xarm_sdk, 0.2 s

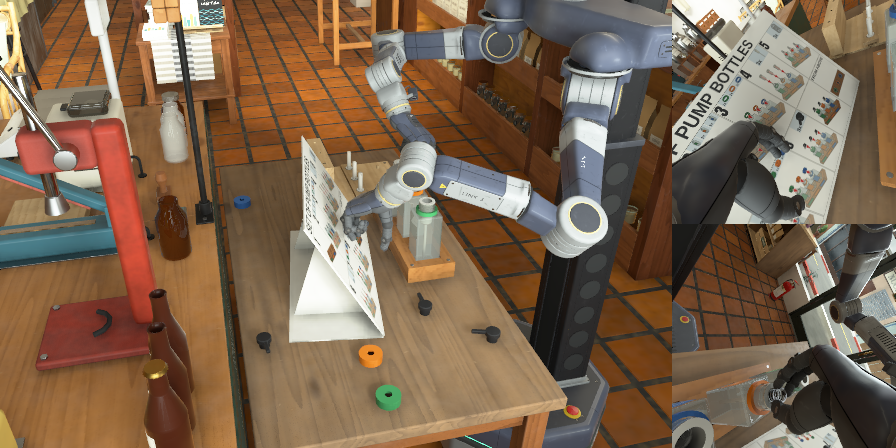R 384 33 186, 20 21 -96, -64 77 3, 11, tips 15 34 123, 24 61 125, 6 59 125, -10 42 56, -22 41 51. L 536 218 144, 0 -1 -100, -64 77 0, 57, tips 15 -11 124, 24 -83 126, 7 -83 126, -10 -40 66, -21 -39 60. Base. Camera 820 1298 861, -17 -84 -52, -98 21 -2
right.set_servo_cartesian([384.2, 33.2, 186.2, 178.1, 16.6, -140.8])
right.set_gripper_position(96)
right.move_thumb(14.8, 34.2, 123.4)
right.move_index(24.1, 60.7, 124.9)
right.move_middle(5.9, 59.3, 124.8)
right.move_ring(-10.0, 42.5, 56.1)
right.move_little(-21.6, 41.5, 51.4)
left.set_servo_cartesian([536.3, 218.1, 144.3, -179.9, -0.4, -140.2])
left.set_gripper_position(509)
left.move_thumb(15.0, -10.7, 124.4)
left.move_index(23.7, -82.9, 125.6)
left.move_middle(6.6, -83.4, 125.6)
left.move_ring(-9.9, -40.3, 66.2)
left.move_little(-21.1, -39.5, 59.9)
base.move(0.0, 0.0, 0.0)

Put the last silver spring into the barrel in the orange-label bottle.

right.set_servo_cartesian([384.1, 33.5, 183.8, 178.2, 16.6, -140.7])
right.set_gripper_position(0)
right.move_thumb(16.0, 43.2, 120.6)
right.move_index(22.5, 56.7, 124.1)
right.move_middle(6.0, 55.5, 123.1)
right.move_ring(-10.1, 42.7, 55.8)
right.move_little(-21.0, 40.6, 52.2)
left.set_servo_cartesian([536.3, 218.3, 144.3, -179.9, -0.3, -140.2])
left.set_gripper_position(512)
left.move_thumb(15.1, -9.9, 124.4)
left.move_index(23.6, -83.1, 125.6)
left.move_ring(-9.9, -40.3, 65.7)
left.move_little(-21.7, -39.6, 59.5)
base.move(-0.1, 0.1, 0.0)
